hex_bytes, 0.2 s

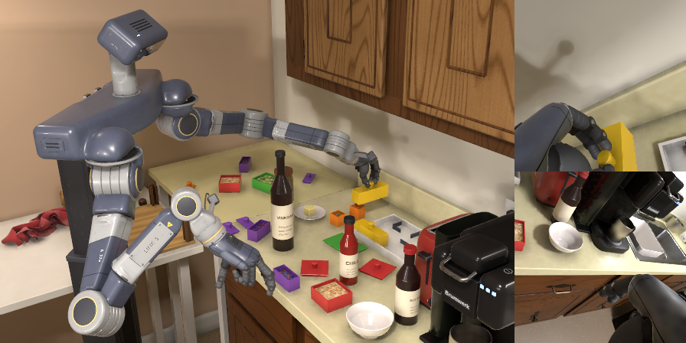R -64 772 1162, 0 100 0, 98 0 -21, 96, tips 15 -12 123, 23 106 124, 6 106 125, -10 40 66, -22 39 60. L 330 827 1817, 17 98 14, -66 22 -72, 12, tips 15 -35 124, 24 -63 126, 6 -62 125, -10 -43 56, -22 -42 51. Base. Camera 971, -2 39 92, 100 5 0

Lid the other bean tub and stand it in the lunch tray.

8008008008008008000008008008008008008008008008008008008008008008009B488083681B80880CFFF800800800800800800800800800800800800800800800800800800
